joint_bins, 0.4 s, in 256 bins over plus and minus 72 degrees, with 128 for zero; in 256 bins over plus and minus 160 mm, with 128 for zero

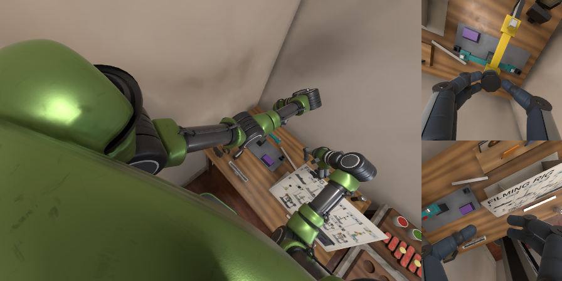R joints 6 5 113 31 -93 126, 524 -220 320, 5 -6 -100, -58 -81 2, 46, tips 0 -32 129, 12 31 131, -12 31 131. L joints -24 49 41 -37 -105 -70, 674 25 301, 0 0 -100, -1 100 0, 32, tips 0 25 145, 12 -24 146, -12 -24 147. Torso joints 825. Base. Camera 86 35 1029, 35 26 -90, 58 -81 0

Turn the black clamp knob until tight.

128 128 128 128 128 128 93 128 128 128 128 128 128 128 128 128 128 108 164 128 160 63 23 128 115 123 128 138 125 128 139 125 128 128 128 128
